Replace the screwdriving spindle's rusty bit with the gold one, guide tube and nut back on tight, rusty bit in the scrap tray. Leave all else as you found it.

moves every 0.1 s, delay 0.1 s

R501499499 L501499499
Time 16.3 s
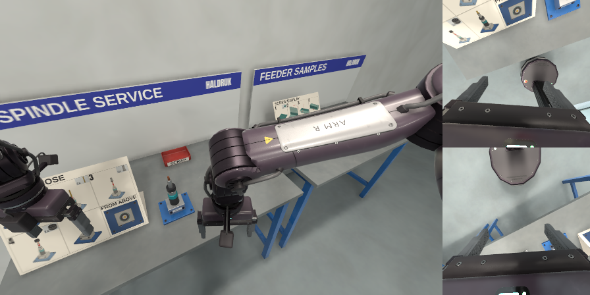C537 R502618309500600500400500498110e571523299 L405604303500600500600500503110e385508234

B502500504
B507501514
B513502527
B519502540
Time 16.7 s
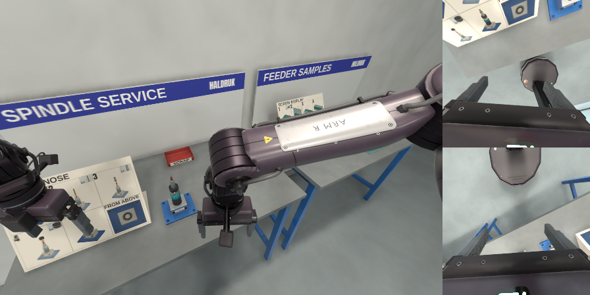C537 R501618310500600500400500498110e571523298 L405603304500600500600500503110e385508236

B525503551
B529505560
B532505566
B534505571
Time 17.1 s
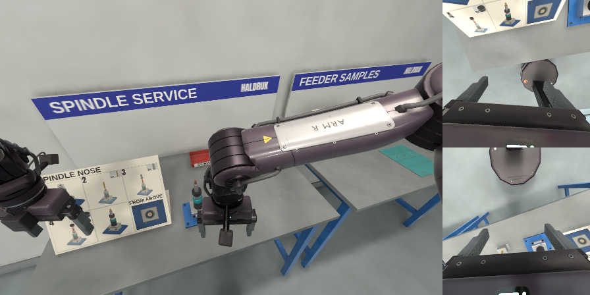C537 R501618309500600499400500498110e572523295 L405604304500600500600500503110e385508236

B534506573
L501499497 B533506571
B532505567
B529505561
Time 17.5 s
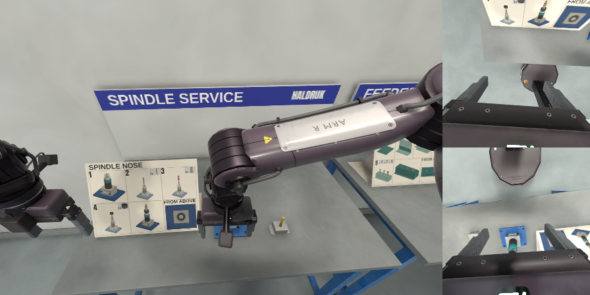C537 R502618309500600500400500498110e573523295 L405604303500600500600500503110e386508235

B525504552
B520503541
B514501529
B507501516
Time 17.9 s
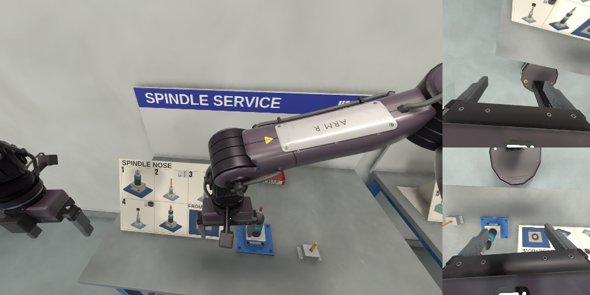C537 R502618308500600499400500498110e572523296 L406604302501600500600499503110e386508233

hold
hold
hold
hold
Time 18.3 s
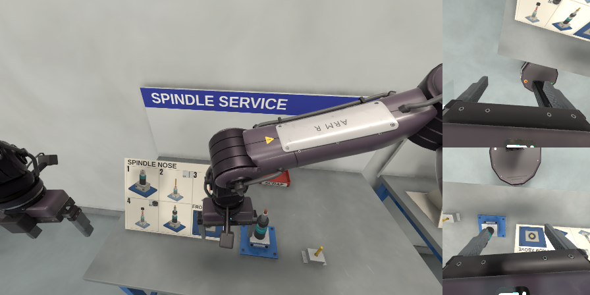C537 R502618309500600500400500498110e571523299 L405604303500600500600500503110e385508234

hold
hold
hold
hold
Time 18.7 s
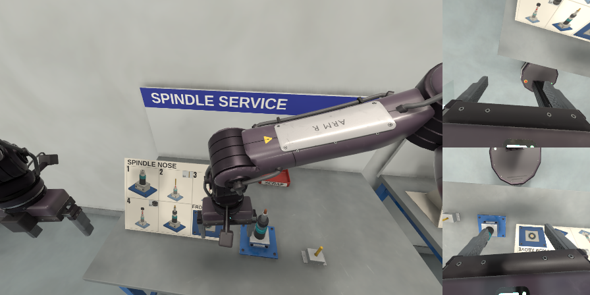C537 R502618309500600500400500498110e571523299 L405604303500600500600500503110e385508234

R505499500500503500460
R508500504500506500460e503496497
R513501508500510500460e506492494
R517501511500513500500e510496495
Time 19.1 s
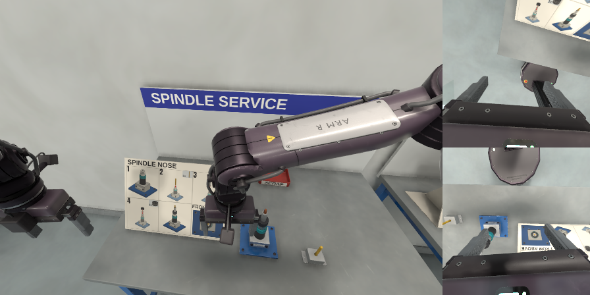C537 R504618311500600500400500504110e572522298 L405604303500600500600500503110e385508234

R520501512500515500500
R521500513501517500460
R521501514501518500472
R521501514500517500500
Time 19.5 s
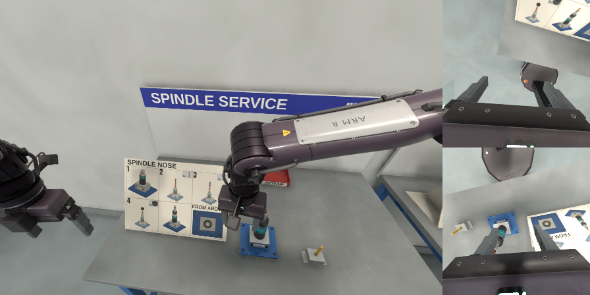C537 R512619317500600500404500529070e578522296 L405604303500600500600500503110e385508234

R521501513500517500500
R521501513500517500500
R521501513500517500500
R521501513501517500500 L501499499
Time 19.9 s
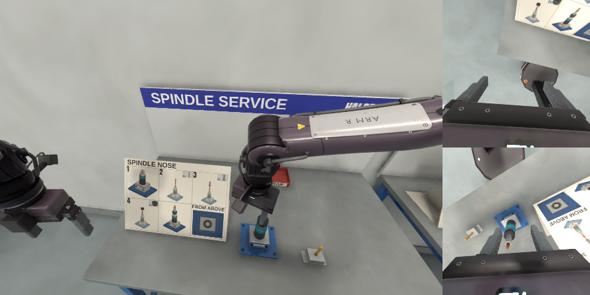C537 R521619323500600499415500553056e584524294 L405604303500600500600500503110e385508234

R521501514501517500500
R521500513500516500500
R520500512500515500500
R517501511500514500500
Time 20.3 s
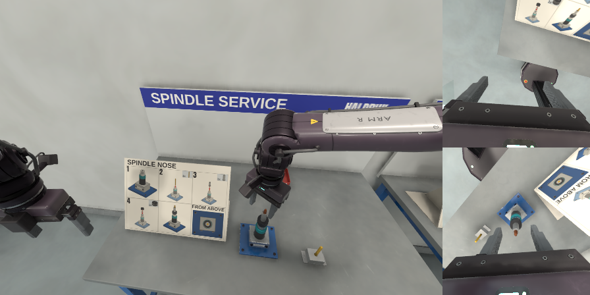C537 R530620329500600500432500573056e590527293 L405604303500600500600500503110e385508234

R513500508501511500500
R509500504501507500500
hold
R501499500
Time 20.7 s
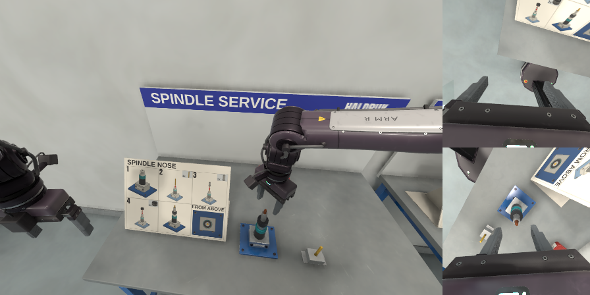C537 R535620333500600500443500582056e593528291 L405604303500600500600500503110e385508234

hold
hold
R501500499
hold
R502500498
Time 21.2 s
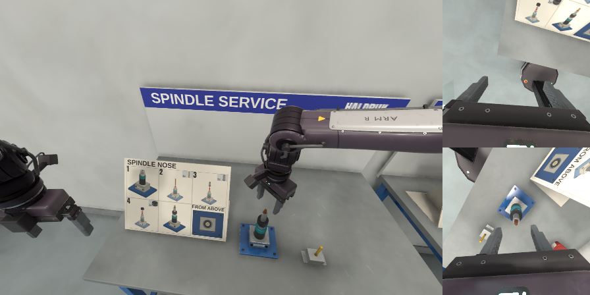C537 R535620333500600500443500582056e593528291 L405604303500600500600500503110e385508234

hold
R501499498
R501499498
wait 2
R501499499500522500496
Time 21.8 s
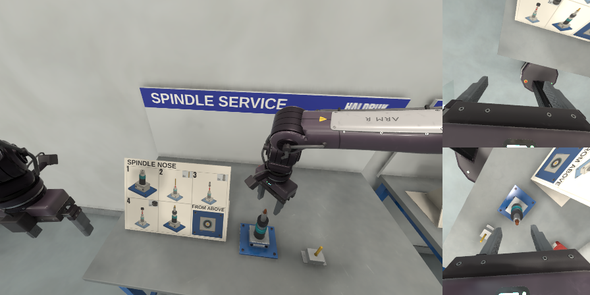C537 R535620333500600500443500582056e593528291 L405604303500600500600500503110e385508234

R501499499500543500500e500505503
R501500499500549501500e498500501
R501500499500550501500e497497500
R501499498500550500500
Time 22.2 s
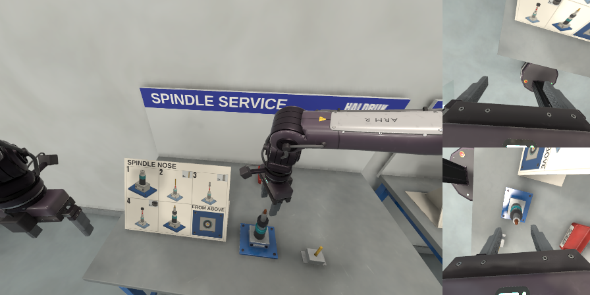C537 R535620333500600500491500600056e593529291 L405604303500600500600500503110e385508234

R500499498500550500500e498501502
R501500499500550500500e497498501
R501500499500549500500
R501500499500550500500e500501501
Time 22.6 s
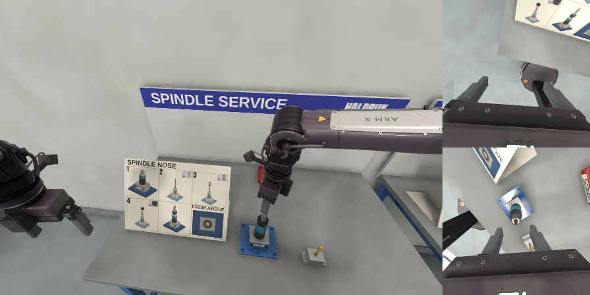C537 R535620333500600500564500577052e593528291 L405604303500600500600500503110e385508234

R501499499500550500500e498497500
R501499499501549500500
R501500498500550500500e500504502
R501499498500550501500e498497500
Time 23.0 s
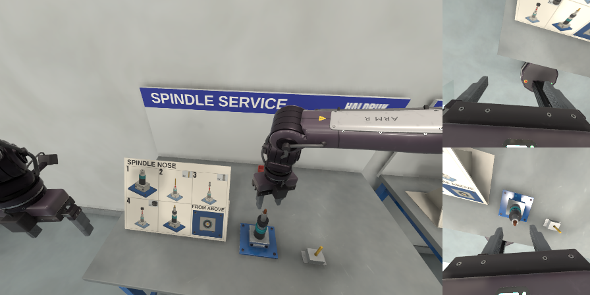C537 R535620333500600500599500511052e593529292 L405604303500600500600500503110e385508234

R501499499500550500500
R501500499500550500500e499502502
R501500499500550500500e497498501
R501499499500550500500
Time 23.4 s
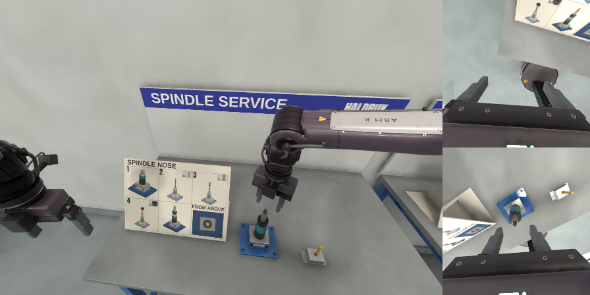C537 R535621333500600500579500438052e593529292 L405604303500600500600500503110e385508234

R500499499500549500500e500501501
R501500499500549500500e497496500
R501499499500550500500
R501499498500550500500e501505502
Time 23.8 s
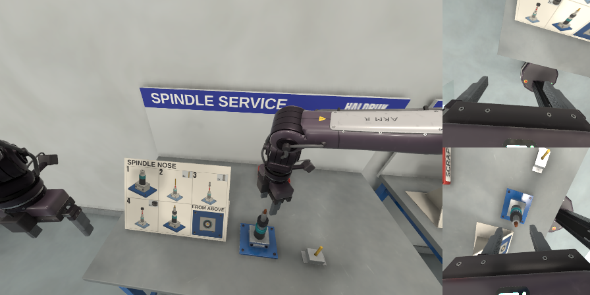C537 R535620333500600500514500401052e593528291 L405604303500600500600500503110e385508234

R501500498500550500500e498498501
R501500499500550501500e498497500
R500499499500550501500
R501499499500550500500e498500501
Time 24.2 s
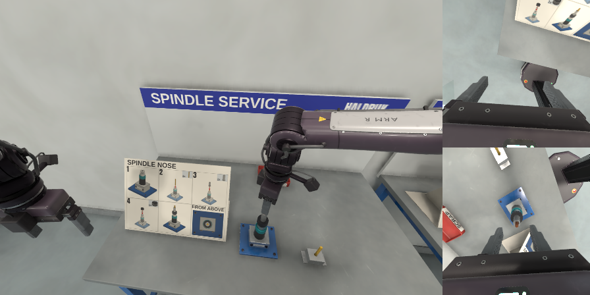C537 R535620333500600500440500420052e593529291 L405604303500600500600500503110e385508234

R501501499500546500500e496497501
R500506499500530500500
R500514499500513500500
R499525499500507500500
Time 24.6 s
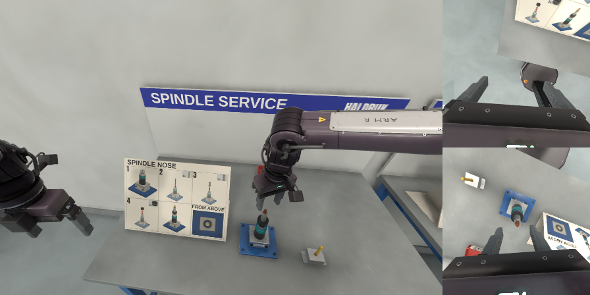C537 R535622333500600500404500472052e593529292 L405604303500600500600500503110e385508234

R500535499500507500500
R500538499500507500500
R500535499500506501500
R501525499501504501500
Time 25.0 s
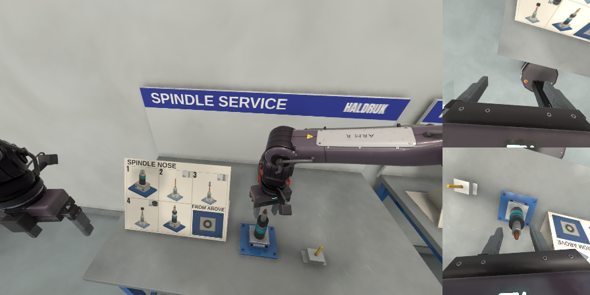C537 R535636333500600499402500483052e591537296 L405604303500600500600500503110e385508234

R501515498
R501507498
R501502499500500500500
hold
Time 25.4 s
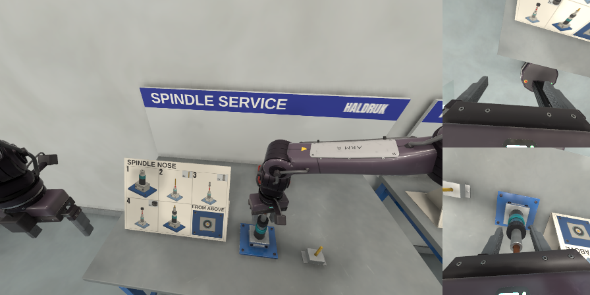C537 R535644333500600500401500486052e591542297 L405604303500600500600500503110e385508234

R501499499500500500460
R501499499500500500460
R501499499500500500460
hold
hold
